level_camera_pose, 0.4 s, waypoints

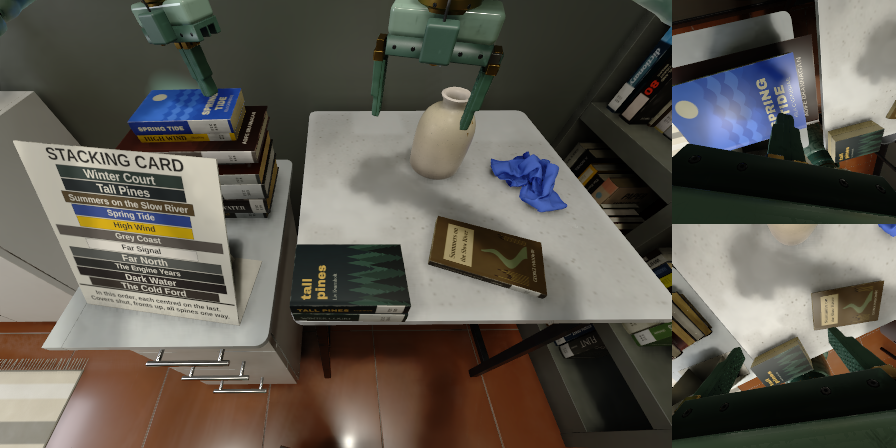R 116 201 356, 0 100 1, 96 0 -29, 110. L -219 224 476, 14 99 -6, 90 -16 -41, 0. Base. Head 9 52. Camera 1187, 0 78 62, 100 0 0
R529550339500600501596500471110 L445556369514599494590484459000 B500500500 E500500

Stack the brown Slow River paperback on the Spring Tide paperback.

R534547340500600501596500470095 L452553369514599494590485459000
